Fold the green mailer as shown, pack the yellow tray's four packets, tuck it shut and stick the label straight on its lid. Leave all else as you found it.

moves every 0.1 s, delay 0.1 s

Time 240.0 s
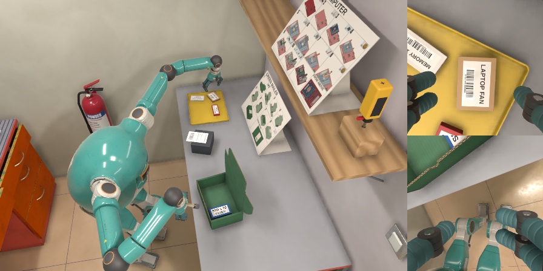C547 R463811431507594534482535408039t500471645i512528646m488528647e409779360 L498830663489597520587500549074t500546646i512455647m488455647e435769623

L503525498488498492500t500495500i500504500m500504500
L502527498493499495500t500501500i500501500m500500499
L501527500497500498500
L501524500i500499500
L500518500m500499500
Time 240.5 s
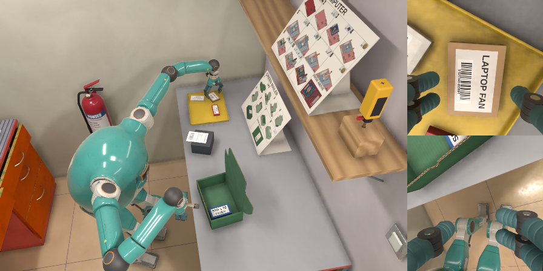C547 R463811431507594534482535408039t500471645i512528646m488528647e409780360 L499843662497600504586500550069t500544646i512458647m488457646e437771623

L499509500
hold
L500501500
hold
Lt500496500i500504500m500505500
Lt500495500i500505500
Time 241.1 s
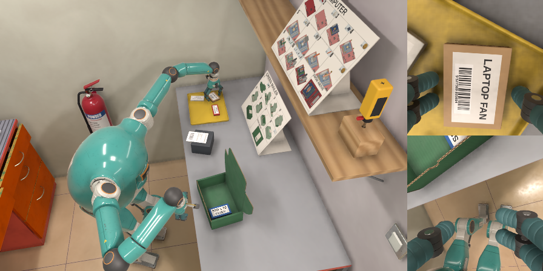C547 R463811431507594534482535408039t500471645i512528646m488528647e409779360 L499848662497600504586501550070t500544646i512457647m488457646e438772622

Lt500495500i500505500
Lt500495500i500505500m500505500
Lt500495500i500505500m500505501
Lt500495500i500505500m500505501
Lt500501500i500500499m500505500
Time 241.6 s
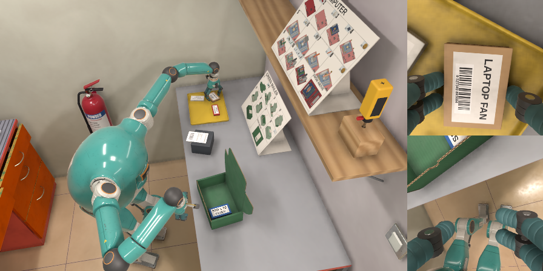C547 R463811431507594534482535408039t500471645i512528646m488528647e409780360 L499848662497600504586501550059t500538646i512463647m488461646e438772622

Lt500501500m500505500
Lm500505500
Lm500505500
Li500500501
Lt500496500i500502501m500502500
Lt500492499i500505500m500505500
Lt500489498i500508499m500508499
hold
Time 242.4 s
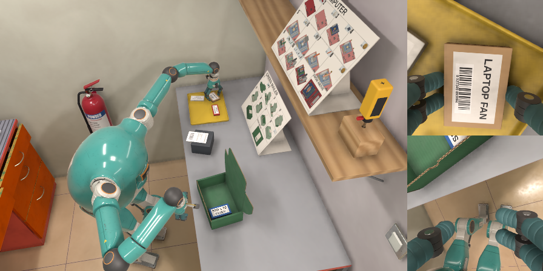C547 R463811431507594534482535408039t500471645i512528646m488528647e409780360 L499848662497600504586501550056t500537646i512464647m488463647e438772622

Lt500490498i500509499m500510499
hold
Lm500510499
L500502500
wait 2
L501487501
L500472498
L498467483500504499500
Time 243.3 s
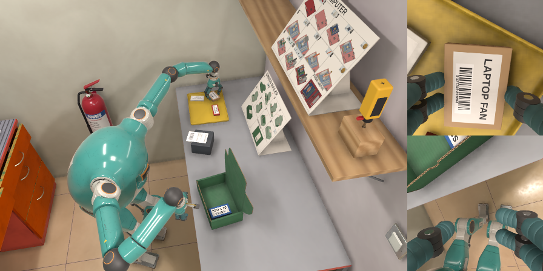C547 R463811431507594534482535408039t500471645i512528646m488528647e409780360 L499846662497600504587501550055t500536645i512464647m488464646e438772622

L496471467500509500500
L494478455500512500500
L493486446499514500500
L493488441498516500500
L493489441499516500500e486504504
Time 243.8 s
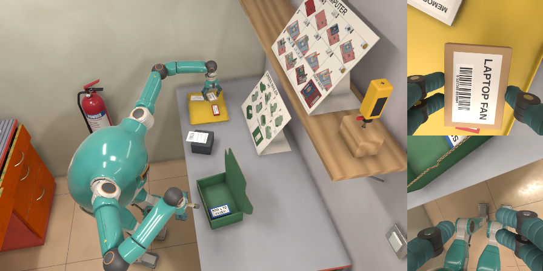C547 R463811431507594534482535408039t500471645i512528646m488528647e409780360 L496831639499600505595500531055t500536645i512465647m488464647e423770627

L492489441499516501500
L493489441498516501500
L492489441498516501500
L493488441499516501500
L493488441499516501500
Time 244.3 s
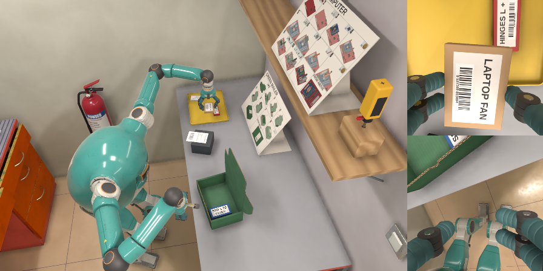C547 R463811431507594534482535408039t500471645i512528646m488528647e409779360 L490825607500600505600500501055t500536645i512465647m488464647e419770628

L493489441498515500500
L493491441499516500500
L494494440499516500500
L496497441499515500500
L497498440499516501500
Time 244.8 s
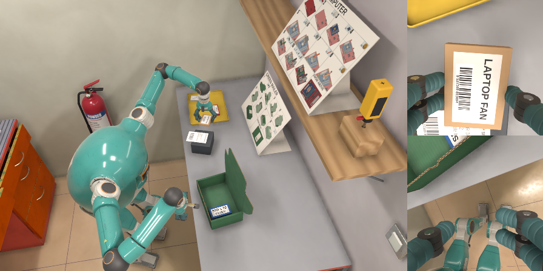C547 R463811431507594534482535408039t500471645i512528646m488528647e409779360 L486820575502600504596500471055t500536645i512465647m488464647e429767625

L497498441499516501500e538487479
L496498439499516500500e539484474
L496498440499515499500e540485468
L496499440500516500500e540486465
L498499440500516500500e539486460
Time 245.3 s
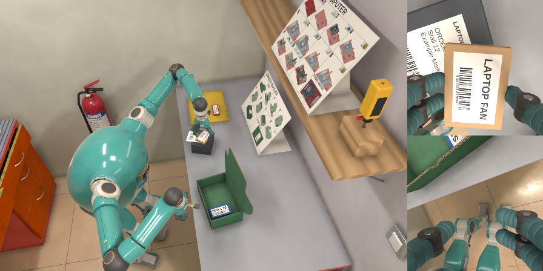C547 R463811431507594534482535408039t500471645i512528646m488528647e409779360 L483819542502600503583500444055t500536645i512465647m488464647e450760611

L499499440499516500500e537488454
L503501441499515500500e534492452
L507502441499515499500e531494448
L509503442500516499500e527497447
L511504442500516499500e524501445
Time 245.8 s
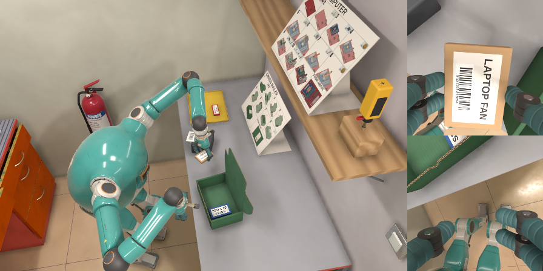C547 R463811431507594534482535408039t500471645i512528646m488528647e409779360 L483819509504600503563500422055t500536645i512465647m488464647e470754584

L516505443500516500500e520505445
L521506445500516500500e515507446
L523506445500516499500
L523508448499515499500
L517525462499510499500
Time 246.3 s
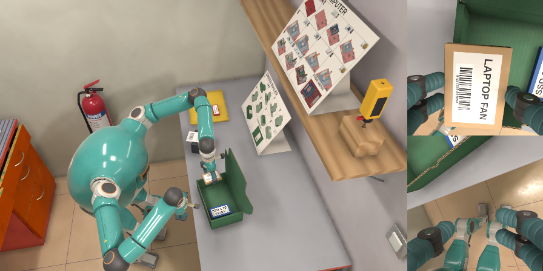C547 R463811431507594534482535408039t500471645i512528646m488528647e409779360 L493822477504600502536501407055t500536645i512465647m488464647e479756553

L510542478500504499500
L506550491500501499500
L503548497
L500536500
L500520500
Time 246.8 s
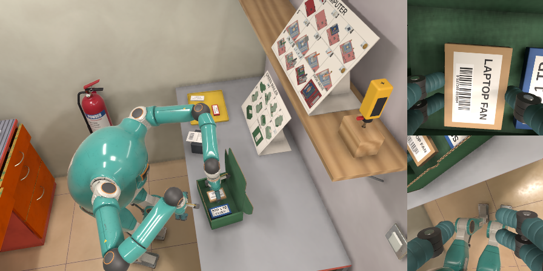C547 R463811431507594534482535408039t500471645i512528646m488528647e409779360 L496845468505600502530501404055t500536645i512465647m488464647e483770539

L500508500
hold
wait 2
L500502501t500492499i500506499m500506499
Lt500497500i500502500m500502500
Lt500501500i500499500m500499500
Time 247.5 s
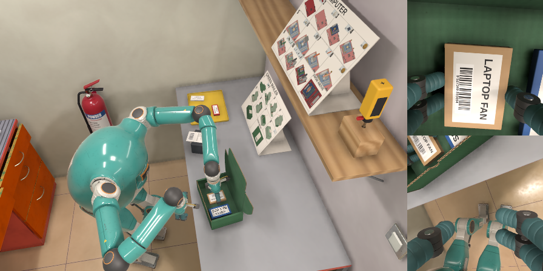C547 R463811431507594534482535408039t500471645i512528646m488528647e409779360 L497848468505600502530500405055t500536645i512465647m488464646e483773539

Lt500502500i500498500m500498500
Lt500503500i500497500m500496500
Lt500504500i500495500m500495501
Lt500505500i500494500m500493501
Li500496500m500492501
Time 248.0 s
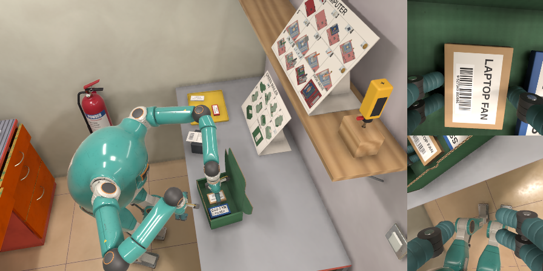C547 R463811431507594534482535408039t500471645i512528646m488528647e409779360 L497848468505600502530500405062t500540646i512461647m488462646e483773539

Lt500502500m500492501
Lm500492501
Lm500492501
hold
L500498501m500492501
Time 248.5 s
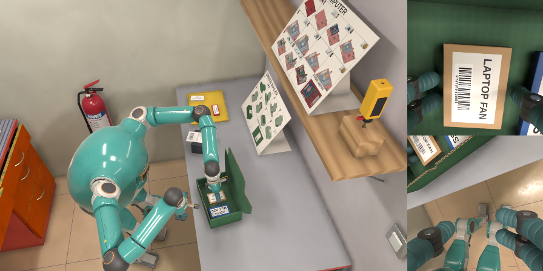C547 R463811431507594534482535408039t500471645i512528646m488528647e409779360 L497848467505600502530500405069t500544646i512458647m488459646e483773539

Re500500501 L500476502e497483504
L499450502m500499500
L497439505m500504499
L495443512500499500500m500505499
L488463530501493501500
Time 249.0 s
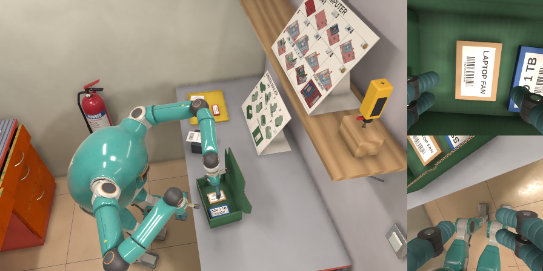C547 R463811431507594534482535408039t500471645i512528646m488528647e409779360 L496830469505600502530500404071t500544646i512458647m488453647e481763541

L480483548502487501500m500502500
L477493556502485501500e490485550
L477494557503485501500
L481496557503485501500
L486498558503484501500
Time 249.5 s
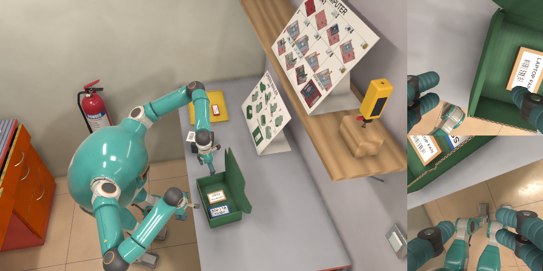C547 R463811431507594534482535408039t500471645i512528646m488528647e409779360 L487819494504600505549503413070t500544646i512458647m488457647e476753565

L490500560503484500500
L492501562503484500500e475503550
L497501561503485500500e472505548
L502501560504485500500e471507543
L505502560504485500500e469510541
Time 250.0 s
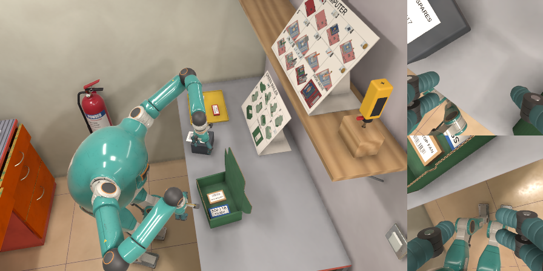C547 R463811431507594534482535408039t500471645i512528646m488528647e409779360 L482818527502599511573506432069t500544646i512458647m488457647e464754594

L506502560503485500500e468512537
L506502560504485499500
L507502561504485498500
L507502561504485498500
L507502560504485499500
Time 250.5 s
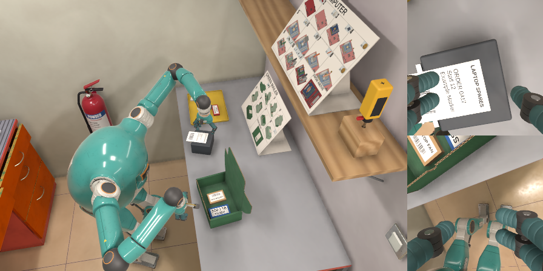C547 R463811431507594534482535408039t500471645i512528646m488528647e409779360 L486820561500599517590507456069t500544646i512458647m488457647e446761614

L508503560504485498500
L509504561504485498500
L510506560504485498500
L512508558504486497500
L513509559504486497500
